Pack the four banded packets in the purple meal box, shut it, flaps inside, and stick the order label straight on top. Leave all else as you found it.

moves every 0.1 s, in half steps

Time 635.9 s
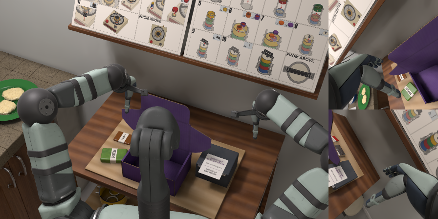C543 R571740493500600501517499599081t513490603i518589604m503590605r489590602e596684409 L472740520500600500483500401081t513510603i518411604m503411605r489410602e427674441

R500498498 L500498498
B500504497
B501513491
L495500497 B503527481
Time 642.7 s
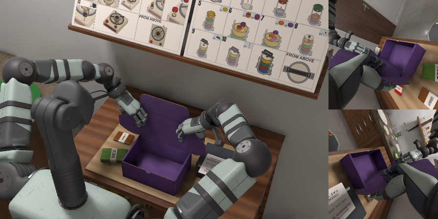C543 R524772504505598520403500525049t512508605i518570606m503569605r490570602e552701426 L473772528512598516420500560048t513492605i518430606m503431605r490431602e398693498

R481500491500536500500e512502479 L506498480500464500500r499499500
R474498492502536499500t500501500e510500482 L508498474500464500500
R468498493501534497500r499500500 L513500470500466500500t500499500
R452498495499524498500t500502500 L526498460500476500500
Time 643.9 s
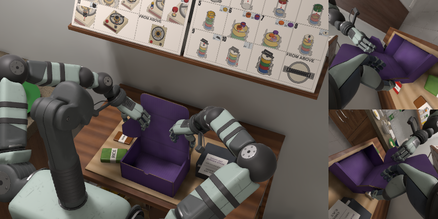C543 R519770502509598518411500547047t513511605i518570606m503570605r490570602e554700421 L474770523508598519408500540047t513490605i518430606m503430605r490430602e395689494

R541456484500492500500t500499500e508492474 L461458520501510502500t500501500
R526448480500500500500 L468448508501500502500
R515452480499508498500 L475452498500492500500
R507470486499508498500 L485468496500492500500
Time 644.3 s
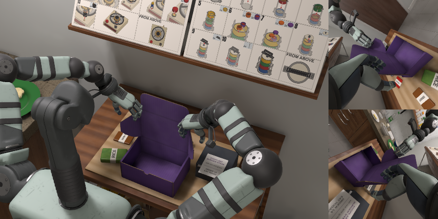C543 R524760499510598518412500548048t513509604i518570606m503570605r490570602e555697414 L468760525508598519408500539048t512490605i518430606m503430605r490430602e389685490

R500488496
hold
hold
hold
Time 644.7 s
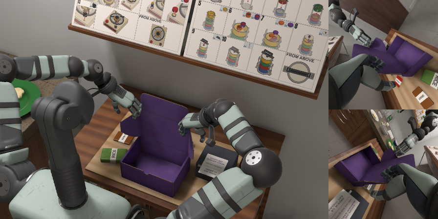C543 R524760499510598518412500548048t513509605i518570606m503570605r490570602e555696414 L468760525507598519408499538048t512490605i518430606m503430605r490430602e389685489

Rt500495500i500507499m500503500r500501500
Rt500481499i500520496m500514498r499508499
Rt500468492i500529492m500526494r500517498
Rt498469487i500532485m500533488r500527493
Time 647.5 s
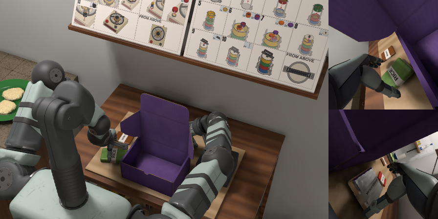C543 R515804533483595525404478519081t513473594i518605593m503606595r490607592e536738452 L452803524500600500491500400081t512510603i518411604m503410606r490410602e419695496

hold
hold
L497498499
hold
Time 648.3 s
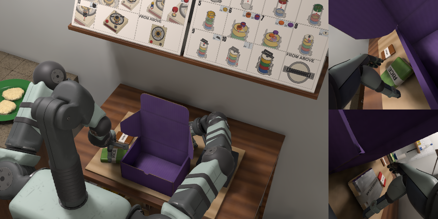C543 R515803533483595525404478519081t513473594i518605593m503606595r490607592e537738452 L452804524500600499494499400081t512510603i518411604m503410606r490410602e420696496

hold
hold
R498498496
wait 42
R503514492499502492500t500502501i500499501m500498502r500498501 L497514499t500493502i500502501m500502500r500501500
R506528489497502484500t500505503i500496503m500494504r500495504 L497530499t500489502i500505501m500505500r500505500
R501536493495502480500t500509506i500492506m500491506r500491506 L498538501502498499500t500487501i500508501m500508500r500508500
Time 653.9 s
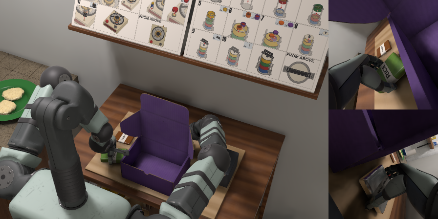C543 R516811532497598522402493521081t512486602i518591603m503584605r490583602e534737454 L451812524500600500495500400055t513495605i518427606m503427605r489427602e423702498

Rt501511503i500494502m500497500r500499500 Lt500487499m500502500r500503500
R498498496i500494502m500495500 Li500506500r500503500
R500496496t500513503i500490503m500491500r500498500
R503490497
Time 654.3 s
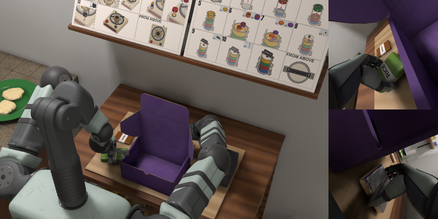C543 R516811531497598522402493521081t513490603i518589604m503583605r490582602e534736454 L451812524500600500495500400054t513494605i518427606m503427605r489427602e423702498

R505480498t500513503r500498500 L499498498
R509466496m500494500 L499490498
R513456494 L499480498
R515454493 L498466496
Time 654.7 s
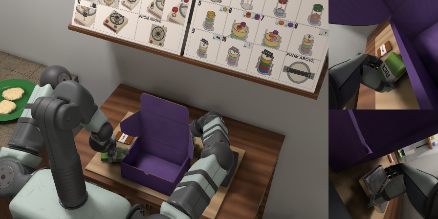C543 R518806531497598522402493521081t513490603i518587605m503582605r490581602e536732452 L452810524500600500495500400054t513494604i518427606m503427605r489427602e422701498

R512458492 L498456496
R506474493 L499454498
L499460498
L499476498
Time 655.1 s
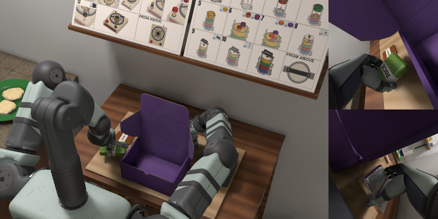C543 R519800530497598522402492521081t513490603i518587605m503582605r490581602e538729451 L451802524500600500495500400054t513494604i518427606m503427605r489427602e419694495

R499498498
hold
hold
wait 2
L498498496t498488500r501503500
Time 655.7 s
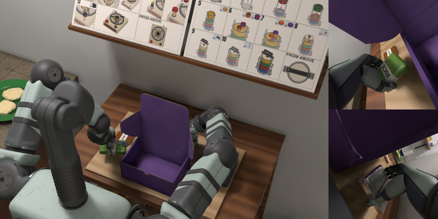C543 R519800531497598522402492521081t513490603i518587605m503582605r490581602e538729451 L451801524500600500495500400054t513494604i518427606m503427605r489427602e419693494

hold
Rt499512503i499493502m501494500r500498500
hold
hold
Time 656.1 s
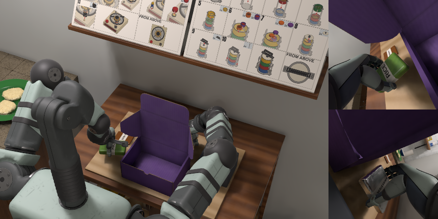C543 R520800531497598522402492521081t512489603i518587605m504582605r490581602e538729451 L451801524500600500495500400054t512494605i518428606m503427605r490427602e419693494

R511474491500512500500
R527448481501526502500e544466462
R543422469503538503500
R554412458503546503500
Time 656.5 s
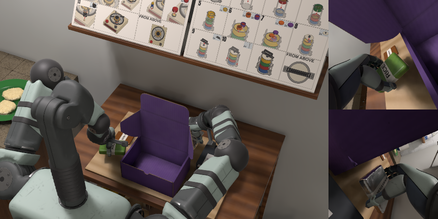C543 R523794529499597522406492533081t512489603i518587605m504582605r490581602e546722443 L451801524500600500495500400054t512494605i518428606m503427605r490427602e419693494

R557404450504550505500 L500498496t500488499r500503500
R554406445504552505500
R547408439506554504500
R537410431505554502500e540468394
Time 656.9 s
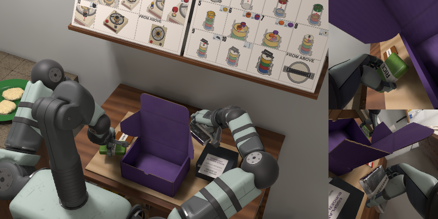C543 R537772516506596526428486568081t512489603i517587605m504582605r490581602e559710421 L452801524500600500495500400054t512494605i518428606m503427605r490427602e419693494

R514416424505554502500
R489422417507554501500
R454440418506554499500
R425462422504552498500
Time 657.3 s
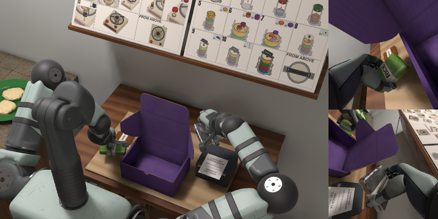C543 R536756500515595527460481590081t512489603i517587605m504582605r490581602e563704402 L452801524500600500495500400054t512494605i518428606m503427605r490427602e419693494

R401490437500550496500
R391512453499546494500
R398534474498540496500
R411550492497534499500e390444620 Lt501488499i499505500
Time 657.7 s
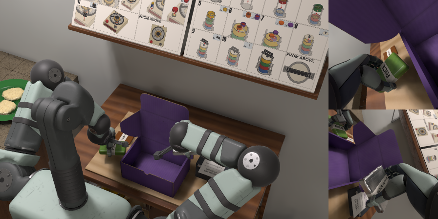C543 R515757490526594521489481598081t512489603i517587605m504582605r490581602e549688413 L451801524500600500495500400054t512494605i518428606m503427605r490427602e419693494

R425570510495532502500e384476632
R436586523493530503500e388510630
R451598533494528505500
R466604535494524505500
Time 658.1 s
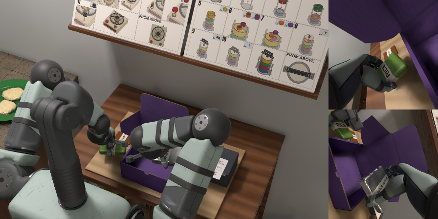C543 R502774494527596511511485598081t512489603i517587605m504582605r490581602e526688439 L451801524500600500495500400054t513493605i517427606m503427605r490427602e419693494

R479598531494520507500
R489588525494518507500
R496582520494516507500
R499576513496512506500e495568537
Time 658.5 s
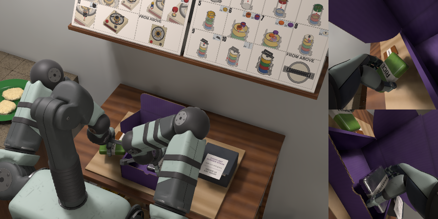C543 R499794500524597503525491596081t512489603i517587605m504582605r490581602e517701453 L451801524500600500495500400054t513493605i517427606m503427605r490427602e419693494

R501570508497508503500e498562529
R501562502
R500546500
R499530498501500502500
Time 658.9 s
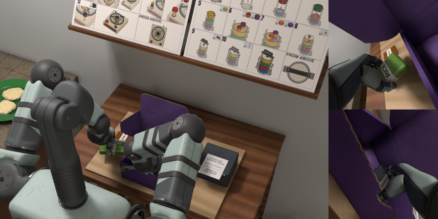C543 R499808502523597500529493596081t512489603i517587605m504582605r490581602e516712458 L451801524500600500495500400054t513493605i517427606m503427605r490427602e419693494

R500514496t500512503m500494501r500497501
hold
Lt499488499i500506500m501503500
Rr500499500
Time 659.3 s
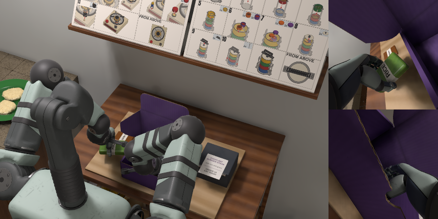C543 R499810502522598501529493595081t513489603i517588605m503582606r490580603e516713458 L451801524500600500495500400054t513493605i517427606m503427605r490427602e419693494

Rt500509503i500495502m500495500
Rt500503501i500498501m500498500r500499500
R501500497t500501500i500499500m500501500r500500501
Rt500501500i500499500r500501500
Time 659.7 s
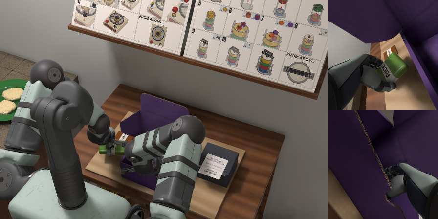C543 R499810502522598501529493595081t513487602i517589604m503583606r489581603e516713458 L451801524500600500495500400054t513493604i517427606m504427606r490427602e419693494

Rt500501500i500499500m500501500r500501500
Rt500500499i500501500m500501500r500502500
Rt499498498i500503499m500503500r500503500
Rt499494497i500507496m500508499r500507500
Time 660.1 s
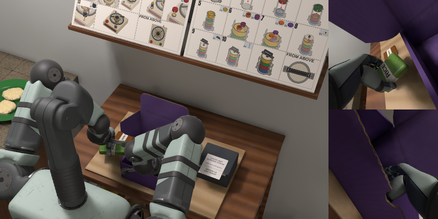C543 R499810502522598501529493596081t513486601i517591603m503585606r489584603e516713458 L451801524500600500495500400054t513493604i517427606m504427606r490427602e419693494

Rt499495497i501506496m500509497r500510497
Rt501498499i501505496r500509497
Rt502501500
Rt500503502i500500499
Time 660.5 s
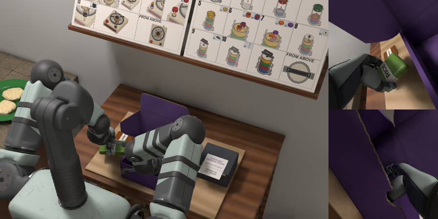C543 R499810502522598500529493596081t514483599i518596600m503593603r489594600e516713458 L451801524500600500495500400054t513493604i517427606m504427606r490427602e419693494

R499496498i500499501m500501500
R499480498t501501501i500498502
R501462497t501501500
R502446495503498501500t500501500
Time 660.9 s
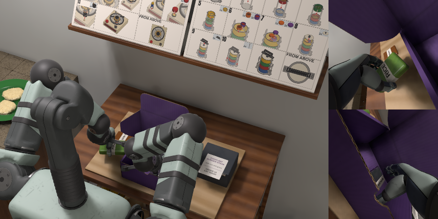C543 R499806502522598501529493595081t514485601i518594602m503594603r489594600e516710457 L451801524500600500495500400054t513493604i517427606m504427606r490427602e419693494

R504438489505494502500t499500500 L498494495
R508434483508490503500 L490476483500504500500
R511430480511486506500 L483454468499508498500
R516414473516482510500e581450431 L489434446500514496500
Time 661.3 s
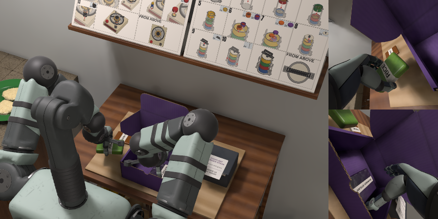C543 R500793500519598508523488597081t513485601i518594602m503594603r489594600e523700450 L449796521501600500493500400054t513493604i517427606m504427606r490427602e415689492

R522400466516476517500 L505426428501516497500
R529396463515474524500 L542440424502518499500
R539394465515470528500 L579462431503518501500e555476457
R554400473512468536500e633536319 L603486456503520503500e574502473
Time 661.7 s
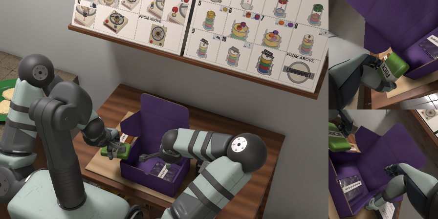C543 R506769492498597522505478597081t513485601i518594602m503594603r489594600e548694423 L460784505502600501478502402054t513493604i517427606m504427606r490427602e417679482

R563408480508466542500e605564325 L613502477502520504500
R570430490501466546500 L611518493499520503500
R576452498494466549500 L608530501498522501500
R579482510486466550500 L598548499498522501500
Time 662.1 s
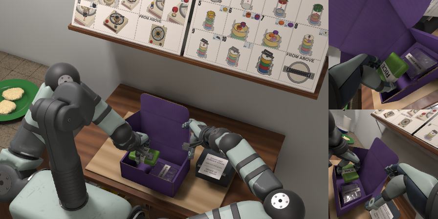C543 R521756491461590516489478597081t513485601i518594602m503594603r489594600e565708394 L484789504500600501463501407054t513493604i517427606m504427606r490427602e433685480

R576506518480468548500 L585562490498522501500
R572526522475470546500 L558566487497516499500
R564536526470472546500 L529562491499508498500
R557540529469474543500 L506546495e522544514
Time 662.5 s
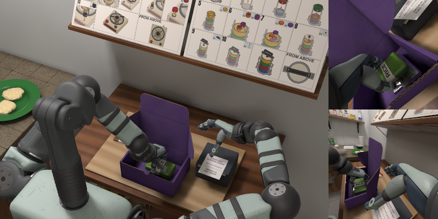C543 R536762495432572489474489596081t513485601i518594602m503594603r489594600e566715404 L495803502499600500455500411054t513493604i517427606m504427606r490427602e444697482

R550538528469478538500 L498530496e509534516
R542536525473482532500 L495516498e503522512
R533530520478486525500
R520518511486492517500
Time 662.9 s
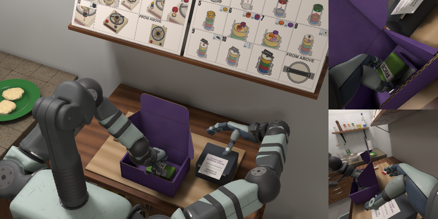C543 R545769500420552469463500593081t513485601i518594602m503594603r489594600e561727425 L495806502500600500455500411054t513493604i517427606m504427606r490427602e445701484

hold
hold
hold
hold
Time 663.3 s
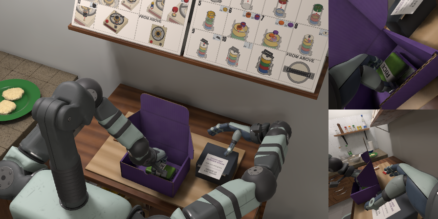C543 R545769500420550468463500593081t513485601i518594602m503594603r489594600e560729428 L495806502500600500455500411054t513493604i517427606m504427606r490427602e445701484

R497498499 L498500501t498488500i501506500m499503500
R496498500 L497500503
hold
R495496498
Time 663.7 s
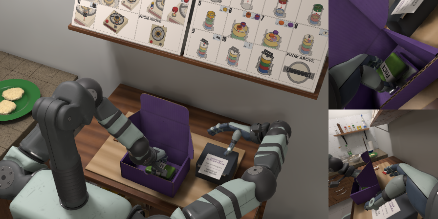C543 R545769500420550468463500593081t513485601i518594602m503594603r489594600e560729428 L495806503500600500455500411054t512494605i518428606m503427606r490427603e445701484

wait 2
Lt500492500i500504500m500502500r500502500
Lt500498500i500501500m500501500r500501500
Lt500501500i500499500m500499500r500499500
hold
Li500499500m500498500r500499500
Lt500501500i500499500r500498500
Lt500503500i500496500m500496500r500496500
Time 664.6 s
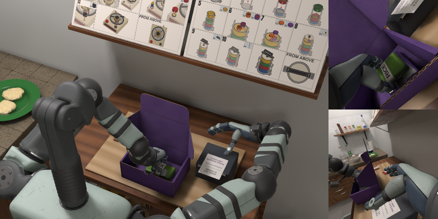C543 R545769500420550468463500593081t513485601i518594602m503594603r489594600e560729428 L495806503500600500455500411058t512496605i518426606m503425606r489425603e445701484

Lt500508500i500493500m500492500r500492500
Lt501510500i500490500m500490500r500491500
Lt501511499i499489499m500489500r500490500
Lr500493500
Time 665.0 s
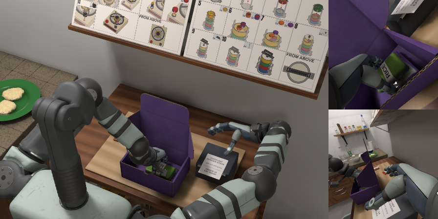C543 R545769500420550468463500593081t513485601i518594602m503594603r489594600e560729428 L495806503500600500455500411081t512508604i518413605m503413606r489413603e445701484

Lr500495499
Lt500502499i500498499m501499499
hold
hold
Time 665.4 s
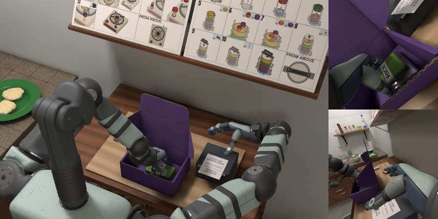C543 R545769500420550468463500593081t513485601i518594602m503594603r489594600e560729428 L495806503500600500455500411081t512510603i517414605m504411605r489410602e445701484

hold
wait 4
L497494499
L497476499
L495456498500502500500
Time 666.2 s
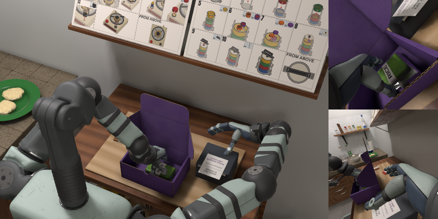C543 R545769500420550468463500593081t513485601i518594602m503594603r489594600e560729428 L495803503500600500455500411081t512510603i517414605m504411605r489410602e445700483

L487438499502506499500
L474426501505510498500
L460414505510516498500
L450406510514522496500
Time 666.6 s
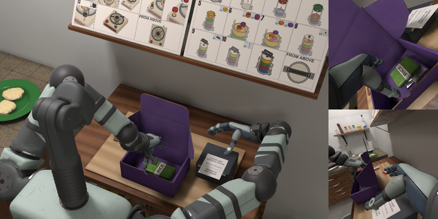C543 R545769500420550468463500593081t513485601i518594602m503594603r489594600e560729428 L489786504501600505447505416081t512510603i518414605m504411605r489410602e435688481

L439400516515528493500
L434400523514532492500
L429404532516536491500e329474516
L426412545515540489500
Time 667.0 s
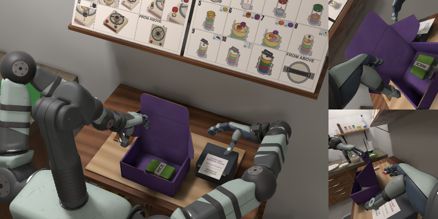C543 R545769500420550468463500593081t513485601i518594602m503594603r489594600e560729428 L476766510510598515429518432081t512510603i518414605m504411605r489410602e405677482

L423434563510544489500
L425458582507548490500
L439500593503550497500
L453536596499554503500
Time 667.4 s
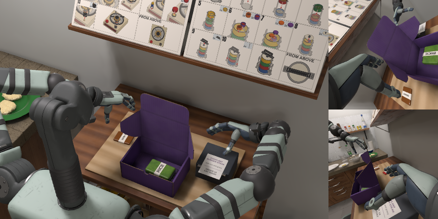C543 R544768500420550468463500593081t513485601i518594602m503594603r489594600e559729428 L462761527520597513411523460081t512510603i518414605m504411605r489410602e371690487

L472574583495558509500
L486598566495560513500
L498612549497560517500
L504612538499556518500
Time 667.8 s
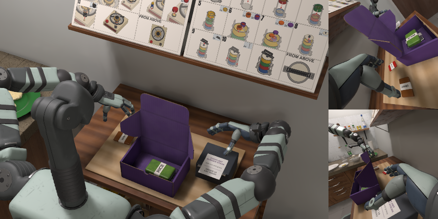C543 R545769500420550468463500593081t513485601i518594602m503594603r489594600e560729428 L459782541513599502401513501081t512510603i518414605m504411605r489410602e379702499

L505614531499554518500
L506610528501550517500
L507590521502542514500
L506562513502530510500
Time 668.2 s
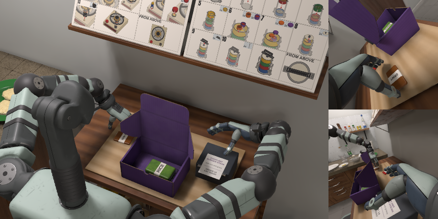C543 R545769500420550468463500593081t513485601i518594602m503594603r489594600e560729428 L460803546501600499406501534081t512510603i518413605m504411605r489410602e398717508

L502530504502514505500
hold
L497498499
hold
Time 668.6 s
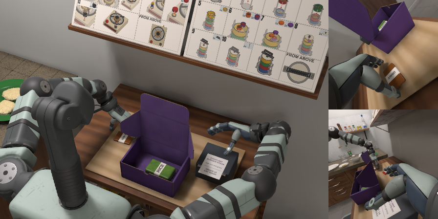C543 R545769500420550468463500593081t513485601i518594602m503594603r489594600e560729428 L460806547500600500407500537081t512510603i518413605m504411605r489410602e402720508

hold
R497500499
hold
hold
L498496496
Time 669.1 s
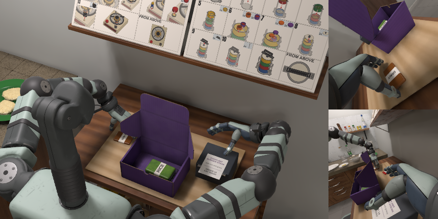C543 R545769500420550468463500593081t513485601i518594602m503594603r489594600e560729428 L461806547500600500407500537081t512510603i518413605m504411605r489410602e402720508

hold
hold
hold
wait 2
L498516496
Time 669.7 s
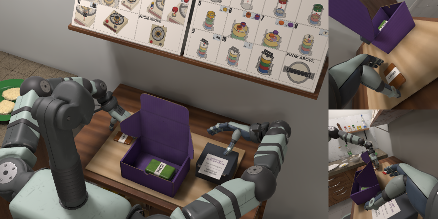C543 R545769500420550468463500593081t513485601i518594602m503594603r489594600e560729428 L461806547500600500407500537081t512510603i518412605m504411605r489410602e402720508

L498532496
L499538498
L500532500
L499520498
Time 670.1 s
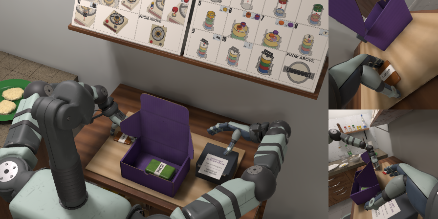C543 R545769500420550468463500593081t513485601i518594602m503594603r489594600e560729428 L461813547500600500407500538081t512510603i518412605m504411604r489410602e404725509

L498508496500500500500
Lm499499501
hold
L497506497499500503500
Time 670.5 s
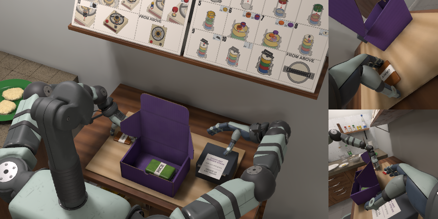C543 R545769500420550468463500593081t513485601i518594602m503594603r489594600e559729428 L461813547501600500407501538081t512510603i518412605m504411605r489410602e404726509

hold
Lt500492502i500503501m499504501r500503500
L498502496t500489502i500506501m500507501r500507500
L498500496t500486501i500509500m500511500r500509500
